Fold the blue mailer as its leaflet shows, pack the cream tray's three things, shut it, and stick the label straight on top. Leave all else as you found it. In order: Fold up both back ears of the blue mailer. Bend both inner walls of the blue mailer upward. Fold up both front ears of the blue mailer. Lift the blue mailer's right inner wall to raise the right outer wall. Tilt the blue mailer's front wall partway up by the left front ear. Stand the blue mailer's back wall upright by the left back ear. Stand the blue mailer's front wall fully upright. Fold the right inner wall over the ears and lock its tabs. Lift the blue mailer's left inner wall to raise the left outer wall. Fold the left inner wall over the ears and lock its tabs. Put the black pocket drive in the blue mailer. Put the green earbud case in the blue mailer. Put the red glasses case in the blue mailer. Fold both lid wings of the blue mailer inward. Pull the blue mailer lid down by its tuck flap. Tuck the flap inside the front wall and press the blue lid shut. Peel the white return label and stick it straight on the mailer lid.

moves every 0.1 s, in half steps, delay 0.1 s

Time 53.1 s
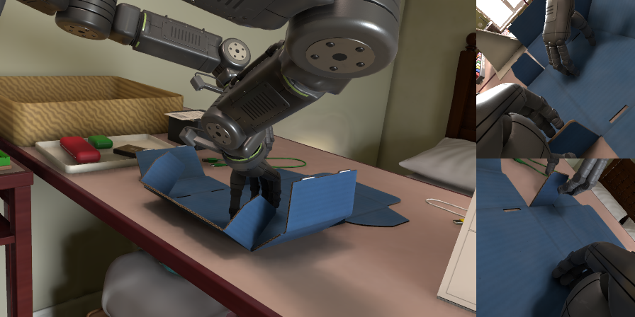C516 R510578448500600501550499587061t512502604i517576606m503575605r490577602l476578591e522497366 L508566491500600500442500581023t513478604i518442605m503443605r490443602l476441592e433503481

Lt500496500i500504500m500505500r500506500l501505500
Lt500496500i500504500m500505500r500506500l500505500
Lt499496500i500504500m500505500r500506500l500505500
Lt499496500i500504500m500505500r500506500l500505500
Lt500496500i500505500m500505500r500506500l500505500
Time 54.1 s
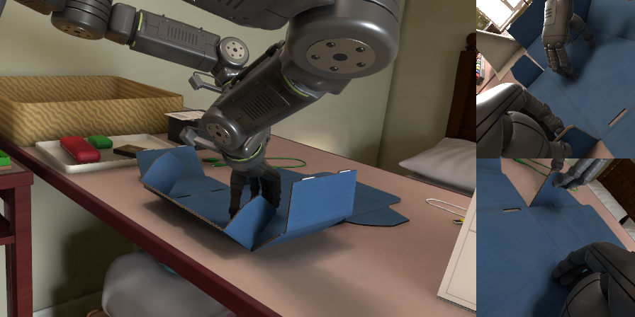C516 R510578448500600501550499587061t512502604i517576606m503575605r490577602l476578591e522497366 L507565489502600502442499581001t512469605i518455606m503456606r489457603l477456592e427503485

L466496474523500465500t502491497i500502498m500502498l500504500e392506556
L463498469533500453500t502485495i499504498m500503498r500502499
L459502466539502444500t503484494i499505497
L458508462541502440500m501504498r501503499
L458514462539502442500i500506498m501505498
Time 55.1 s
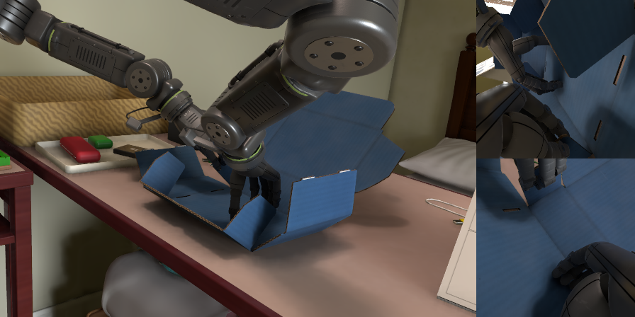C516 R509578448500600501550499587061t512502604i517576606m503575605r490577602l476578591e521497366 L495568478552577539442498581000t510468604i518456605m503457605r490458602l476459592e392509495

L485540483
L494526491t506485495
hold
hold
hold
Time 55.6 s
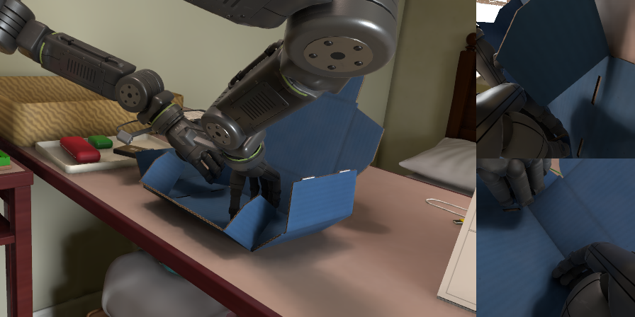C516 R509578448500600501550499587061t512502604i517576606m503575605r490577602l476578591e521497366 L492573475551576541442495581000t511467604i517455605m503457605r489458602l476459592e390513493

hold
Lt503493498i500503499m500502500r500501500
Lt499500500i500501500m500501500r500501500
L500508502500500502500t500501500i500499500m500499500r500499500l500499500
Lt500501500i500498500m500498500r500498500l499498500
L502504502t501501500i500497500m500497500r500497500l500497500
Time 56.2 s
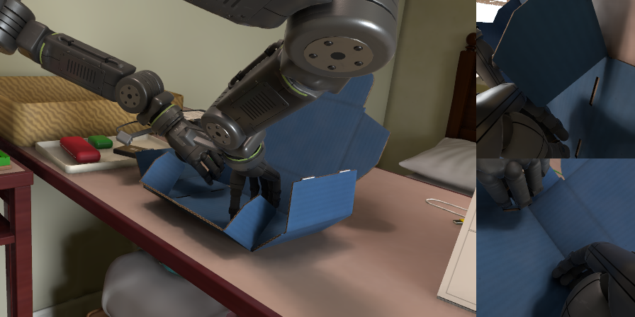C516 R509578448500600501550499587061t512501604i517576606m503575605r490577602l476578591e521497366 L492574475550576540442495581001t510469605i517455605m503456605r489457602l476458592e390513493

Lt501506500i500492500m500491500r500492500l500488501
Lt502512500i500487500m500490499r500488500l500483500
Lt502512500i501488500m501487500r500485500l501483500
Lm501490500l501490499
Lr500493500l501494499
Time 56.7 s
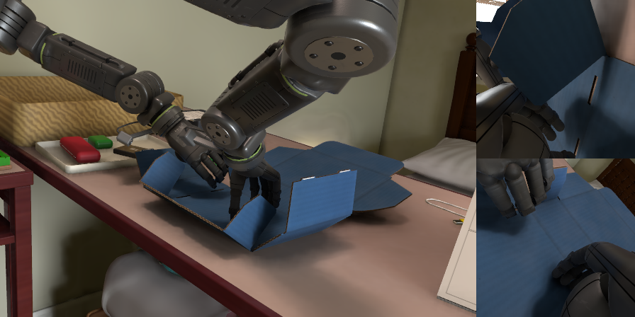C516 R509578448500600501550499587061t512501604i517576606m503575605r490577602l476578591e521497366 L492574475550576540442495581025t512480605i517441605m503443605r489443602l476440592e390513493

hold
Li500499500
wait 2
L504496503495500505500
L507486507490500512500
L512476514480498521500
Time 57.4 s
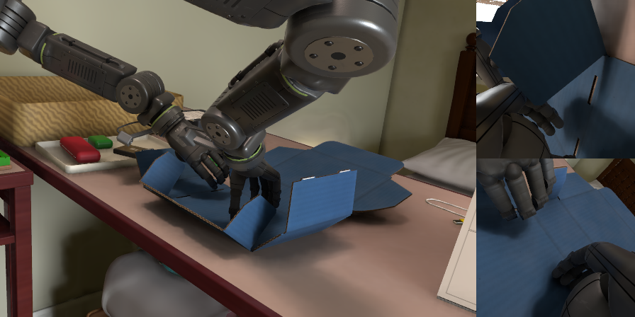C516 R509578448500600501550499587061t512501604i517576606m503575605r490577602l476578591e521497366 L492574475550577540442495581031t513483605i518439605m504439605r489438602l477436591e391513493

L518464522473498528500
L524460525465498536500
L528462525462498544500
L530468524459500547500
L533474522459500549500
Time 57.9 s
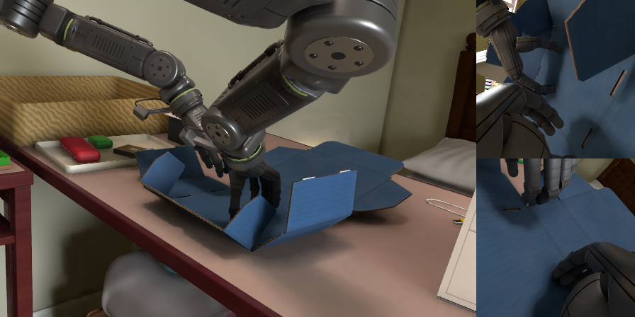C516 R509578448500600501550499587061t512501604i517576606m503575605r490577602l476578591e521497366 L495569479532591525442498581031t513483605i518439605m504439605r489438602l477436591e399505496

L529478519463500546500
L526484515471500539500
L517488509479500527500
L509494504489500516500
hold
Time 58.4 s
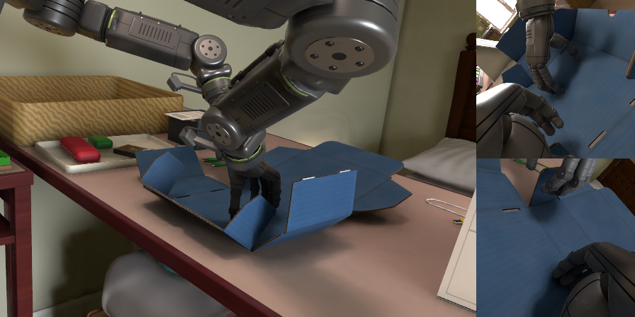C516 R509578448500600501550499587061t512501604i517576606m503575605r490577602l476578591e521497366 L499565483502600501442500582031t513483605i518439605m504439605r489438602l477436591e418503490

hold
hold
hold
Le504488503
Le507474507
Le510458510
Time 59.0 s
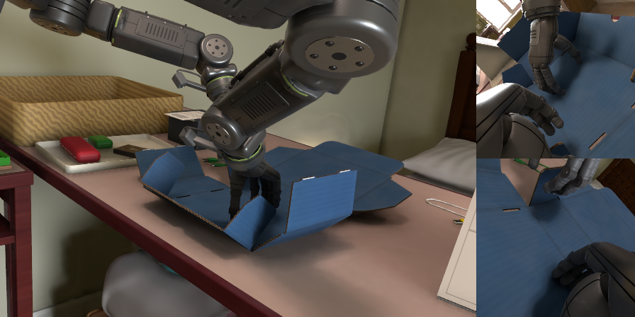C516 R509578448500600501550499587061t512501604i517576606m503575605r490577602l476578591e521497366 L500565483500600500442500582031t513483605i518439605m504439605r489438602l477436591e419501490

Le515456509
Lt500498500r500501500l500501500e517454505
L506500509495500505500t500494500i500504500m500504500r500506500l500505500
L518500522490500512500
L526502527487500518500t500494500i500504500m500504500r500506500l500505500
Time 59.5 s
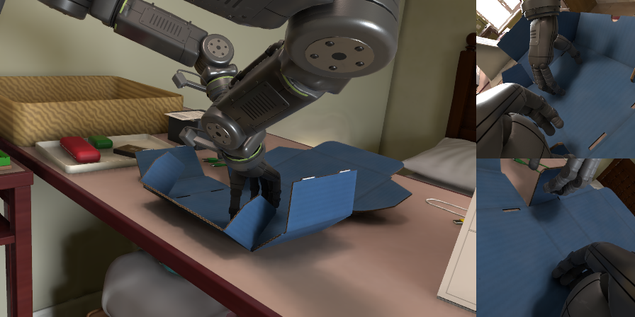C516 R509578448500600501550499587061t512501604i517576606m503575605r490577602l476578591e521497366 L500565483499600500442500582028t513481605i518440605m504439605r489440602l477438591e421495491

L528502525486498520500t500495500i500504500m500504500r500506500l500505500
L522504522489498518500t500496500i500504500m500504500r500506500l500505500
L516500515492498513500t500495500i500504500m500504500r501506500l500504500
L507498505495500507500t500495500i500504500m500504500r501506500l500505500e576516416
L502496500t500495500i500504500m500504500r500506500l500504500
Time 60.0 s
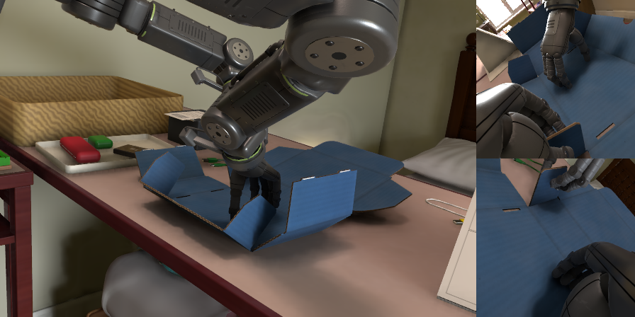C516 R509578448500600501550499587061t512501604i517576606m503575605r490577602l476578591e521497366 L504565488488599491442500581014t513473605i518446605m504446605r489450603l477446591e439499477

Lt500495500i500504500m500505500r500506500l500504500
L502500500504500499500t500495500i500505500m500505500l500505500e491494519
L498502498507500493500t500495500i500505500m500505500e443476569
L492500490511500486500t500499499i500505500m500505500r500501499l500505500
L483500483514500478500i500505500m500505500
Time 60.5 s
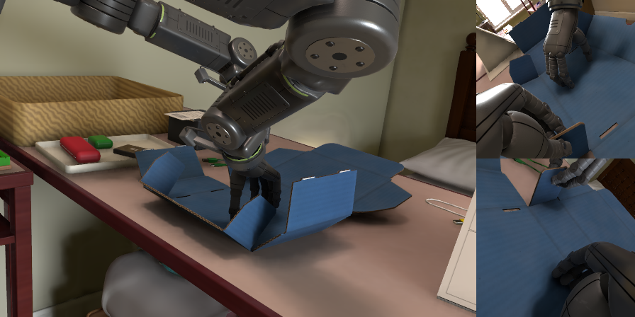C516 R509578448500600501550499587061t512502604i517576606m503575605r490577602l476578591e521497366 L505565488488599493442499581001t513467605i518453606m504454605r489456603l477453592e437497479

L472500475525500464500t500492497i500502499m500500499r500502499l500504500
L465502467533500451500t501483495i499504498m500500499r500502499l500502500
L458504462541500440500t502477491i499506496m500501498e375458575
L458508462542500438500t503479492i499508496m500504498r501503499e393460554
L462514463537502444500i499510496r501505498e433456533
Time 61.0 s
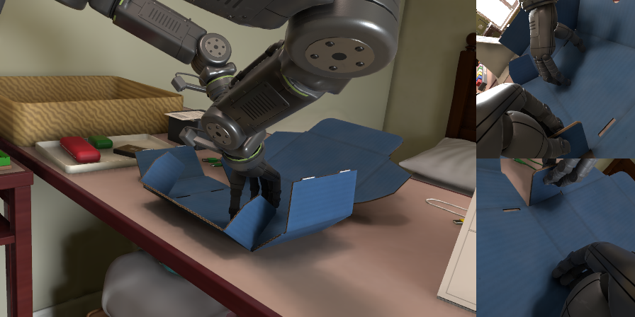C516 R509578448500600501550499587061t512502604i517576606m503575605r490577602l476578591e521497366 L501565484517598515442498581000t512464604i517453605m504454605r489455603l477457592e414488496

L468518462532502449500t503482493e481434513
Re495510503 L472522464528504456500e532420494
Re495512503 L469530468527502462500e546438484
L468538474525502474500e544472482
L470546476521498487500e531502487
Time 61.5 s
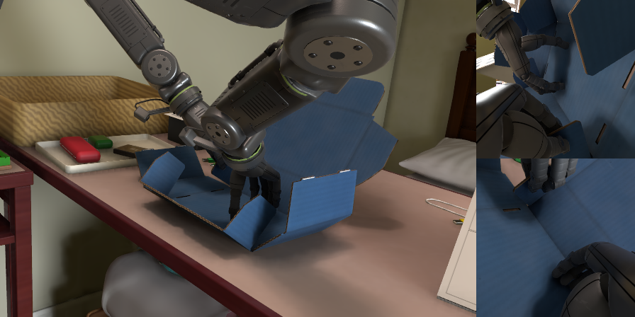C516 R509578448500600501550499587061t512502604i517576606m503575605r490577602l476578591e521497366 L496568478548581534442499582000t512464605i516453606m503454605r489456603l477457592e416475496

L477546482
L486534487
L493522493502500502500
hold
L500508500
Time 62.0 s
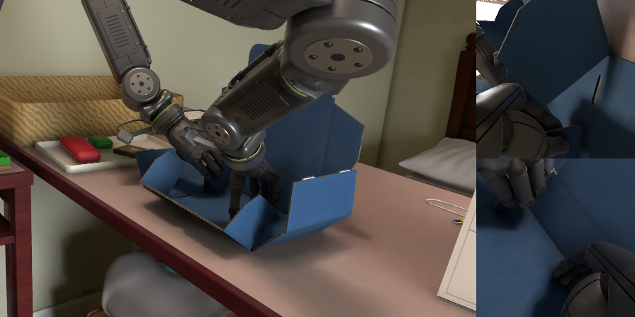C516 R509578448500600501550499587061t512502604i517576606m503575605r490577602l476578591e521497366 L492573475550576541442495581000t512464605i516453606m503454605r489456602l477457592e419477495

hold
hold
R501498496 Lt505482492i501512495
R501476496
R501448494498496500500
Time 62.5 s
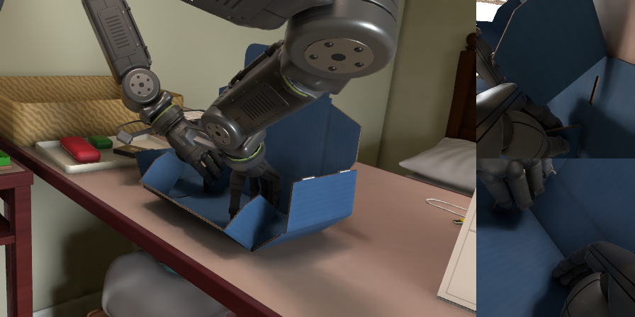C516 R509578448500600501550499587061t512503604i517577606m503576605r490577602l476578591e521497366 L492574475550576541442495581000t512464605i518453606m503454605r489457602l477457592e419477495

R501424494496490497500t500499500i500500499e516442491
R497416483493474495500e519422487
R495418473488458490500
R495422462484444487500
R494424456480436484500
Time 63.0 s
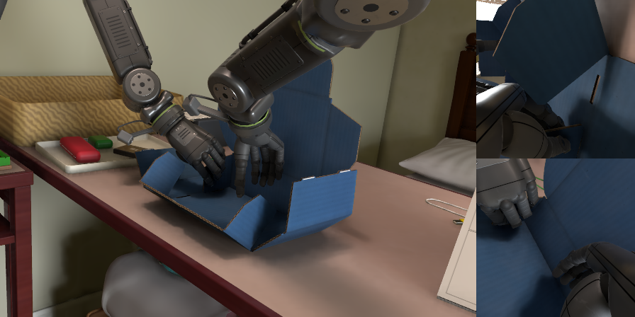C516 R510564445504600497536502593061t512502604i517576605m503576605r490577602l476578591e525486363 L492574475550576541442495581000t513464605i519453606m503455604r489457602l477457592e419477495

R492428454480432484500
R492434452481432482500e499396482
R492448452484434475500e498420477
R492466452490436468500e502456468
R492484452495440459500
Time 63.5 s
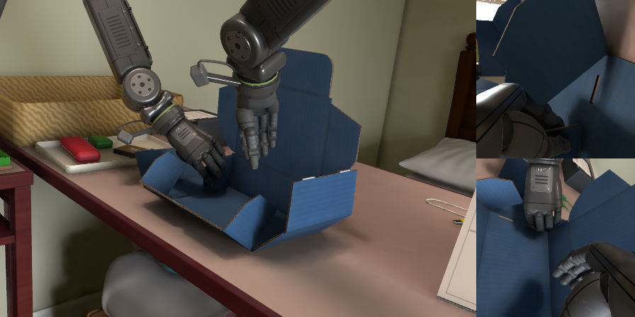C516 R509551436521597490492511599061t512502604i517577605m503576605r490577602l476578591e526467358 L492574475550576541442495581000t513464605i519453605m503455604r489457602l477457592e419477495

R495496450498442455500
R495502450500444453500e508514455
R496504453502444454500e507526452
R496506453502444454500e508536443
R496506453504446454500e507532440
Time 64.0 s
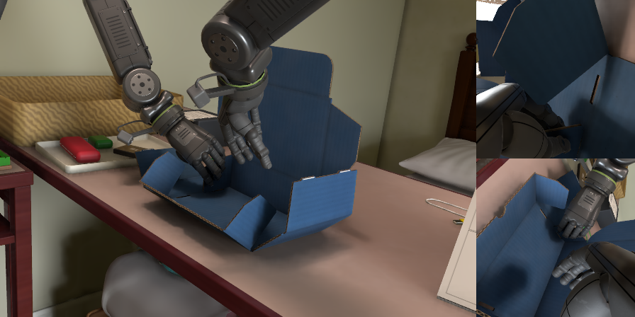C516 R509549426552585505458520588061t512502604i517577605m503576605r490577602l476578591e527467349 L492574475550576541442495581000t513464605i519453605m503455604r489457602l477457592e419477495

R497504459503454460500e504532446
R498504467504464468500e500532453
R500502480502478480500e500524465 Lt504482493i498512495m500503499l500501500
hold
R498500498
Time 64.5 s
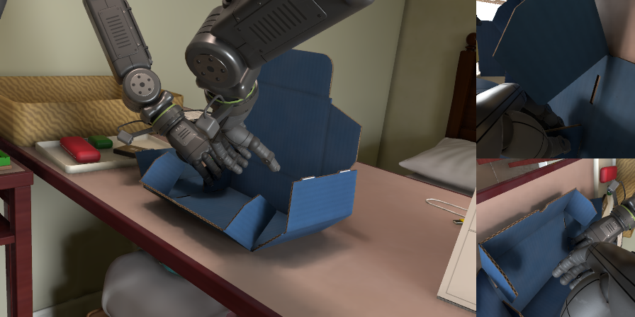C516 R509550420567571524441531575061t512502604i517577605m503576605r490577602l476578591e528474338 L492574475550576541442495581000t513465605i519454605m503455605r489457602l477458592e419477495

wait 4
R500500500
hold
R500502500
hold
hold
hold
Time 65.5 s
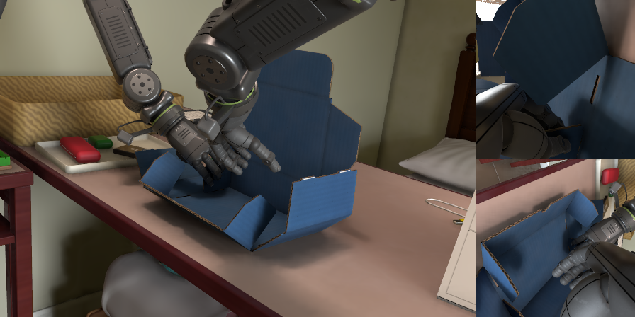C516 R509550420567571524441531575061t512502604i517577605m503576605r490577602l476578591e528474338 L492574475550576541442495581000t513465605i518454605m503455605r489457602l477458592e419477495

R500514498t500504500i500496500m500497500r500498500l500495501
R503528496t500510500i500490500m500492500r500492500l500489501
R505542493t500513500i500487500m500488499r500489500l500487501
R508548491t500512500i500489500m500488500r500489500l500495500
R508550491i500496500m500499500l500498500
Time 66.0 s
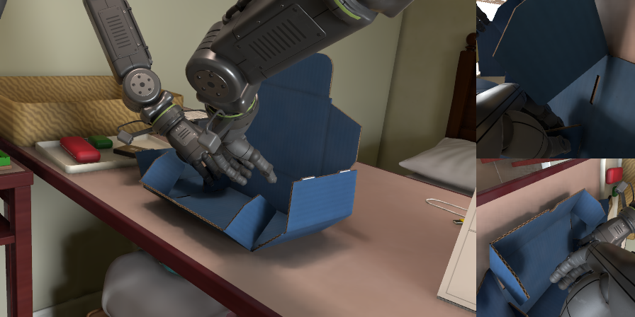C516 R510556419567571524441531575038t513514604i517564605m503565605r490567602l476565592e528478337 L492574475550576541442495581000t513465605i518454605m503455605r489457602l477458592e419477495

R505548493t500499500m500499500r500498500l500499500
R503544494t500499500i501500500m500499500r500497500l500497500
R503540494t501510498i500494499m500494499
R501528496t500501500i500498500m500498500
Rt500505500i500497500m500498500
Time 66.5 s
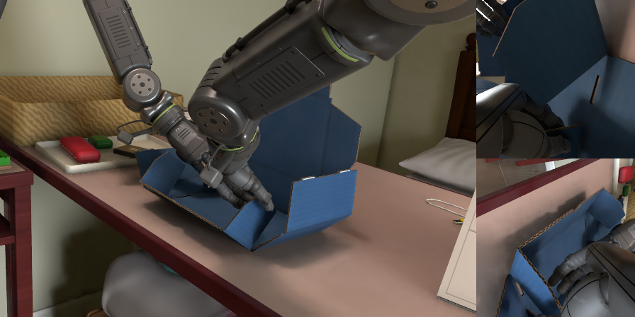C516 R511564418567571524441531575027t513521604i518560605m503561605r490562602l476563592e527485337 L492574475550576541442495581000t513465605i518454605m503455605r489457602l477458592e419477495

Rt500497501i500501501
hold
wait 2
Rt500505500i500494500m500495500r500494500l501495500
hold
Ri500494500m500495500r500494500
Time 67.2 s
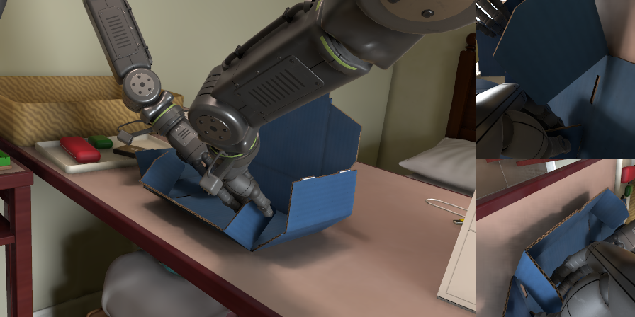C516 R511565418567571524441531575023t513522605i518557606m503557605r490557603l477559592e527485337 L492574475550576541442495581000t513465605i518454605m503455605r489457602l477458592e419477495

Rt500504500i500494500m500495500r500494500l500495500
Rt500504500i500494500m500495500r500494500l500495500
Ri500494500m500495500r500494500l500495500
Rt499504500i500493500m500495500r500494500l500494500
Rt499504500i500493500m500495500r500494500l500494500 Lt504483493i498513494m500502499r501504498
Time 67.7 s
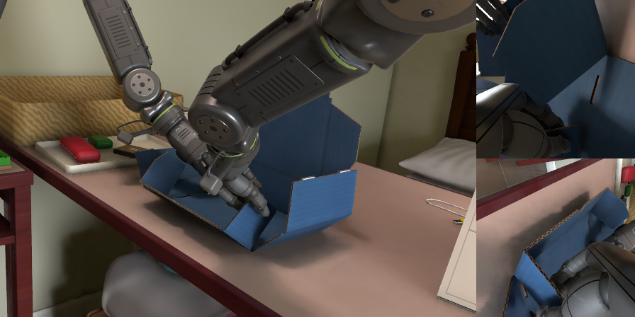C516 R511565418567571524441531575010t513527605i518548606m503550605r490549603l477552592e527485337 L492574475550576541442495581000t513465605i518454605m503455605r489457602l477458592e419477495

Rt500505500i500494499m500495500r500494499l500494500
Rt500505500m500495500l500494500
Rt500500499i500498499m500495500
Rt500506498i499494498m500500499r500495500l500494500 Li500512495
Rt501512496i499491497m500500499
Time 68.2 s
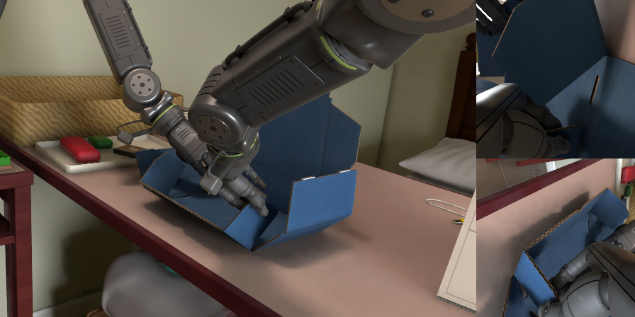C516 R511565418567571524441531575003t513529605i518545606m503543605r490543602l477545592e527485337 L492574475550576541442495581000t513465605i516454605m503455605r490457602l477458592e419477495

Rt501516494i499489496m501499498
Rt501515495i499489496
Ri499487495m500498499l500499499
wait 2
Ri498488495 L500504500500500500500
hold
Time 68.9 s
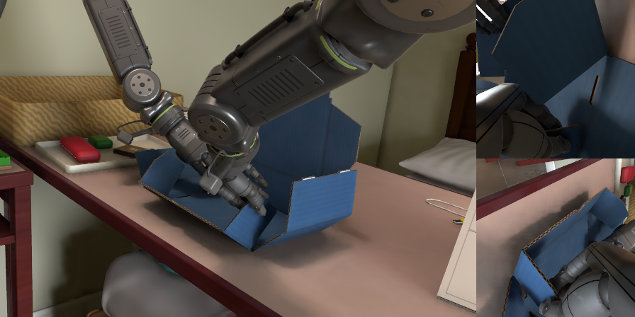C516 R511565418567571524441530575000t513532604i518545606m503542603r490538602l476540591e527485337 L492574475550576541442495581000t513464605i516454605m503455605r490457602l477458592e419477495

R502500502495500503500
R506500509490504510500e503486517
R513500517482508521500e504470535
R520502524472514533500e503464551
R526504527466518543500e501462561
R529508530461520546500e499472563 Le502506500
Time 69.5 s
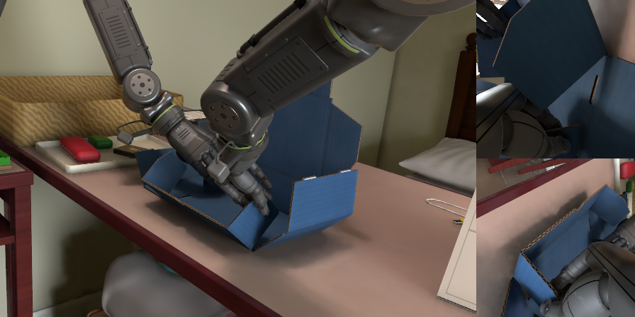C516 R513565419560578515441531574000t512532604i517545606m503542603r490538602l476540591e528481341 L492574475550576541442494581000t513464605i516454605m503455605r490457602l477458592e420477495

R531514530463522548500i500488495r500498499e497492562
R529518530463522548500e494516558
R528522527467518545500i500490496e492532555
R522528522473514538500
R519532518481510527500
